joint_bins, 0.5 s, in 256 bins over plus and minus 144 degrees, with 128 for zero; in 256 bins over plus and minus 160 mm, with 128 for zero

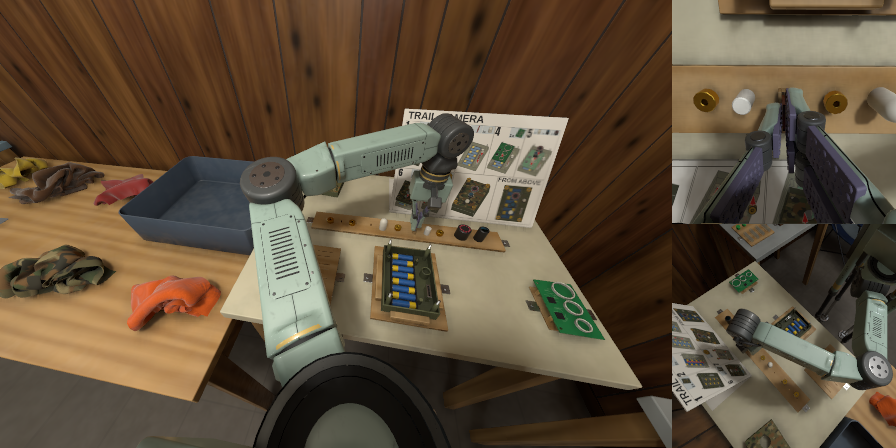R joints -34 100 81 100 79 97 114, 710 -147 45, 0 0 -100, 2 100 0, 3. Torso joints 619. Base. Camera 236 12 490, 69 10 -71, 15 -99 0

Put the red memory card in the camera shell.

128 129 127 128 127 129 128 0 128 128 128 128
